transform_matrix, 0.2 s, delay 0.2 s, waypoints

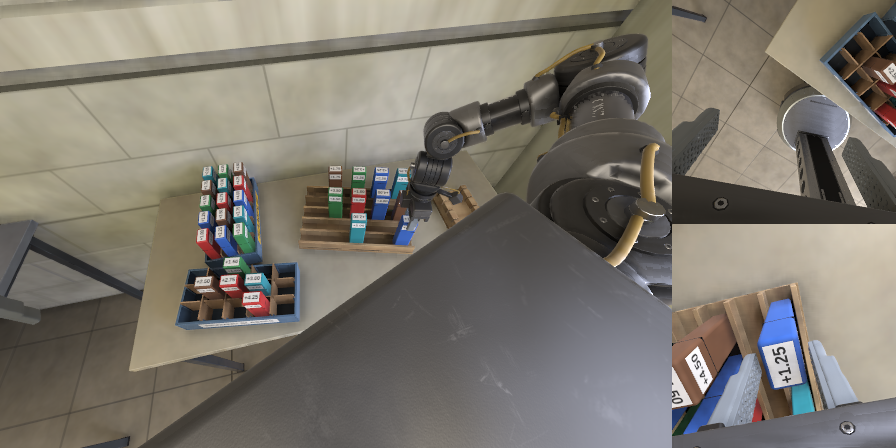R 332 -459 982, -1 0 -100, -79 61 0, 43. L 431 330 1237, 0 0 -100, 0 -100 0, 110. Base. Head -35 57. Camera 108 -40 1619, 44 -31 -84, -57 -82 0
right matrix: -0.613 -0.790 -0.006 0.332 -0.790 0.613 -0.001 -0.459 0.005 0.004 -1.000 0.982; gripper: 0.043
left matrix: 1.000 0.000 -0.001 0.431 0.000 -1.000 0.000 0.330 -0.001 0.000 -1.000 1.237; gripper: 0.110
base: 0.000 0.000 0.000
head: -0.605 1.001

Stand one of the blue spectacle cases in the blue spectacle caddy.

right matrix: -0.612 -0.791 0.003 0.332 -0.791 0.612 -0.004 -0.459 0.001 -0.004 -1.000 0.974
left matrix: 1.000 0.000 0.000 0.430 0.000 -1.000 0.000 0.329 0.000 0.000 -1.000 1.237
